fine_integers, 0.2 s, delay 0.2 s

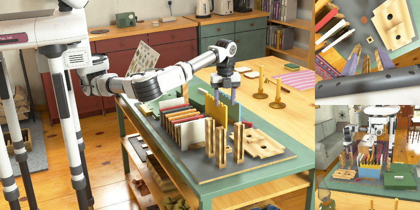R 742 -181 229, -1 1 -100, 98 -20 -1, 53. Base. Camera 236 -1453 807, 16 91 -39, 98 -21 -7
74153,-18146,22907,-24216,-19772,-72,5251,0,0,0

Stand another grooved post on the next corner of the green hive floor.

75378,-27583,21575,-21263,-23090,-36,5250,-17,-12,0
